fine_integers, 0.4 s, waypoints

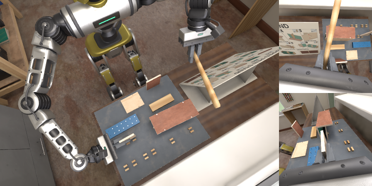R 550 -160 128, 0 90 -44, 100 1 0, 7. L 424 225 315, 41 -10 -91, -25 -97 -1, 12. Base. Camera 621 -86 806, -33 11 -94, 47 88 -6
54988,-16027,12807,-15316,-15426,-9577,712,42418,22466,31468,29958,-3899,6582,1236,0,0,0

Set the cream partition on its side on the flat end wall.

51293,-15203,16990,-15293,-15407,-9581,45,42380,22469,31542,29960,-3896,6592,0,-134,0,2
